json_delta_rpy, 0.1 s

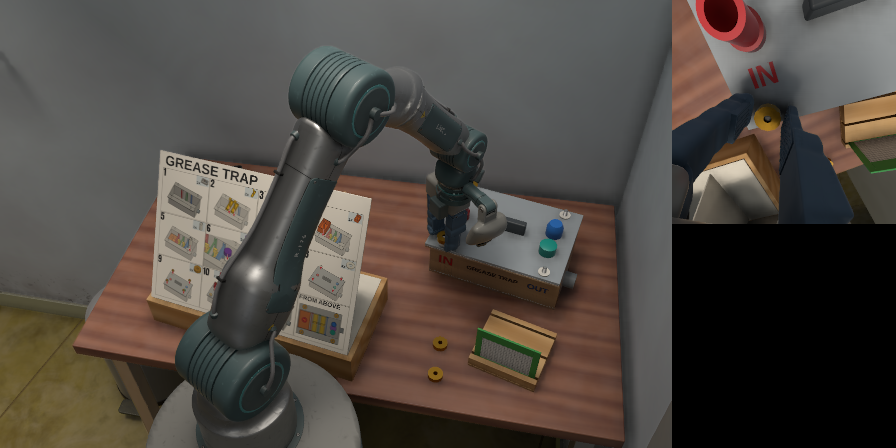R 337 -435 138, 1 0 -100, -94 -33 0, 35. Base. Camera -573 -78 1197, 69 -10 -72, -20 -98 -6

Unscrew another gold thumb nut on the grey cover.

{"arm": {"position": {"x": -0.5, "y": 3.5, "z": 0.0}, "rotation": {"roll": 0.0, "pitch": 0.0, "yaw": -11.6}, "grip": 0.47}}
